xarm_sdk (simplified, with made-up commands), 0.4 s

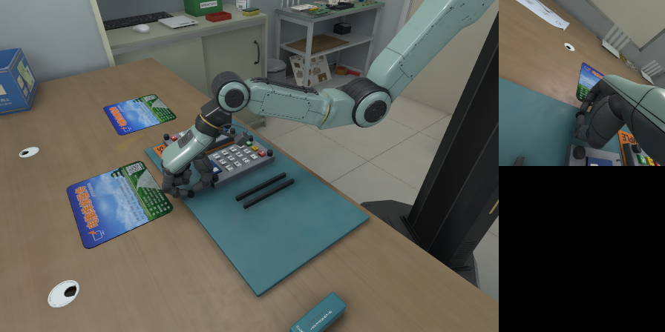R 762 157 17, 0 0 -100, 96 27 0, 1, tips 22 41 129, 24 70 132, 8 53 89, -14 48 80. Base. Camera 656 705 522, -6 -78 -62, -100 9 -2
arm.set_servo_cartesian([761.7, 156.9, 17.4, 180.0, 0.0, 105.8])
arm.set_gripper_position(6)
arm.move_thumb(22.0, 41.3, 129.4)
arm.move_index(24.4, 69.8, 131.9)
arm.move_middle(7.8, 52.6, 89.1)
arm.move_ring(-13.6, 48.3, 79.8)
base.move(0.0, 0.0, 0.0)

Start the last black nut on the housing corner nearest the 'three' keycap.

arm.set_servo_cartesian([761.7, 156.9, 25.4, 180.0, 0.0, 105.8])
arm.set_gripper_position(0)
arm.move_thumb(22.9, 44.8, 126.8)
arm.move_index(25.3, 65.4, 128.8)
arm.move_middle(7.7, 52.6, 85.1)
arm.move_ring(-13.6, 48.3, 74.8)
